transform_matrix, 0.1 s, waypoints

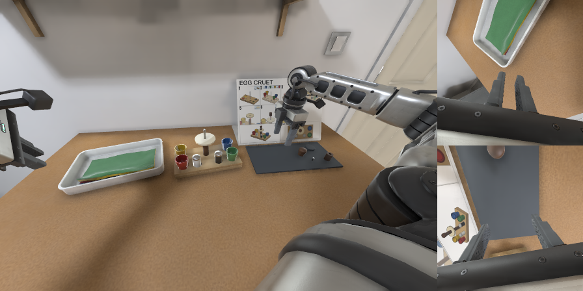R 346 -515 119, 1 1 -100, -91 41 0, 70. L 522 135 221, 50 0 -87, -87 0 -50, 18. Base. Head -35 38. Camera 111 -50 431, 64 -46 -61, -58 -81 0
right matrix: -0.415 -0.910 0.007 0.346 -0.910 0.415 0.006 -0.515 -0.008 -0.004 -1.000 0.119; gripper: 0.070
left matrix: 0.000 -0.866 0.499 0.522 -1.000 -0.001 -0.002 0.135 0.002 -0.499 -0.866 0.221; gripper: 0.018
base: 0.000 0.000 0.000
head: -0.619 0.658

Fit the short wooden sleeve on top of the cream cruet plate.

right matrix: -0.401 -0.916 0.003 0.316 -0.916 0.401 0.002 -0.551 -0.003 -0.002 -1.000 0.113; gripper: 0.066
left matrix: 0.010 -0.866 0.499 0.522 -1.000 -0.008 0.007 0.134 -0.002 -0.500 -0.866 0.222
base: 0.000 0.000 0.001
head: -0.604 0.655
